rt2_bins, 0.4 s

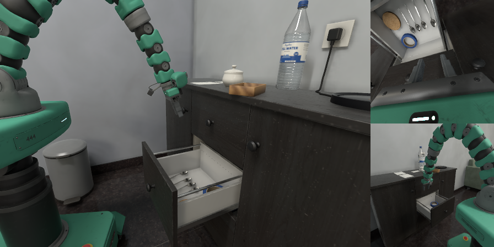R 563 212 341, 34 1 -94, -19 98 -6, 41. Camera 495 -572 550, 12 94 -31, 99 -12 1

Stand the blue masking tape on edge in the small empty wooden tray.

0 149 100 63 127 106 140 160
